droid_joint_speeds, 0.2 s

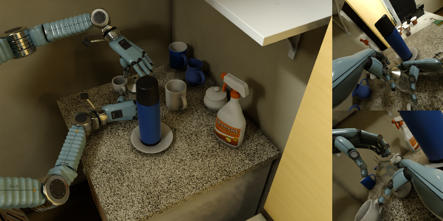R joints 47 2 -50 68 -51 -47 165, 675 152 58, 53 83 -17, 85 -53 7, 102, tips 16 30 127, 25 149 127, 6 148 128, -11 149 122, -27 154 105. L joints 75 47 -47 50 111 -69 -57, 672 132 138, 0 -1 -100, -39 92 -1, 82, tips 17 -40 128, 25 -139 127, 7 -139 128, -12 -138 123, -28 -139 107. Torso joints 406. Camera 330 -799 956, 32 63 -70, 89 -46 -1

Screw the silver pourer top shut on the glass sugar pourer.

[0.00, 0.01, 0.00, 0.01, 0.00, 0.00, 0.00, 0.05, 0.000, 0.000, 0.000, 0.000, 0.000, 0.000, 0.000, 0.000, 0.000, 0.000, 0.000, 0.000, 0.000, 0.000, 0.000, 0.15, 0.37, -0.14, 0.64, 0.01, 0.36, 0.83, 0.25, -0.001, -0.005, 0.000, 0.000, 0.000, 0.000, 0.000, 0.000, 0.000, 0.000, 0.000, 0.000, 0.000, 0.000, 0.000, -0.001]
